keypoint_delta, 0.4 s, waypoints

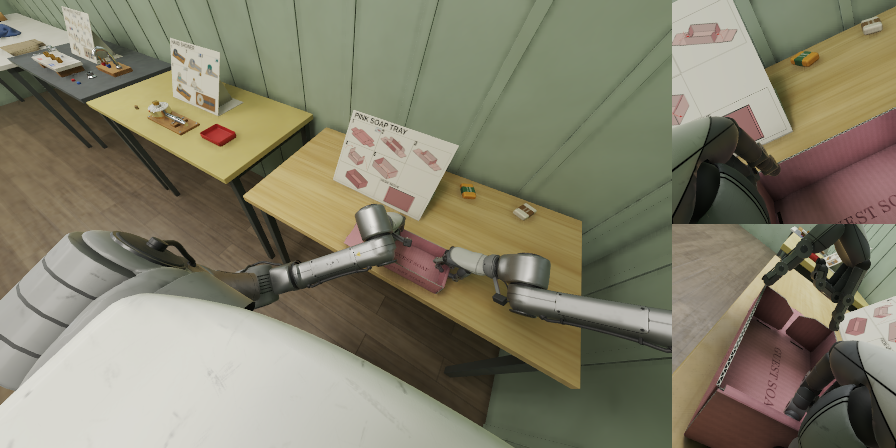R 351 691 305, -10 99 10, -74 -14 66, 3, tips 17 34 122, 20 58 121, 7 49 65, -11 46 61. L 194 631 386, 18 98 -10, -50 1 -86, 71, tips 9 9 133, 16 -109 135, 6 -47 80, -11 -43 72. Base. Camera 1523, 0 81 59, 100 0 0

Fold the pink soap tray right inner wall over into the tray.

R501514499495499500502500494t501508499i500500500m500500504r500500500 L491499508505501520490500483t503484500i500511500m500500500r500500500 B500500500
